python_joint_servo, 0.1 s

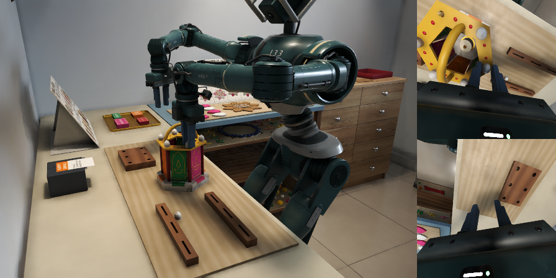R joints 122 59 -118 115 -75 84 111, 404 -266 992, -1 0 -100, 87 50 -1, 34. L joints 95 27 -94 104 94 -87 -93, 424 64 946, 0 0 -100, -17 99 0, 22. Torso joints 369. Base. Camera 754 944 1294, -39 -86 -34, -91 41 -1
right.servo_j([2.126, 1.034, -2.053, 2.008, -1.316, 1.468, 1.943])
right.gripper.move(0.034)
left.servo_j([1.658, 0.465, -1.640, 1.808, 1.636, -1.525, -1.632])
left.gripper.move(0.022)
torso.move(0.369)
base.move(0.000, 0.000, 0.000)

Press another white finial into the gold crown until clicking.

left.gripper.move(0.027)
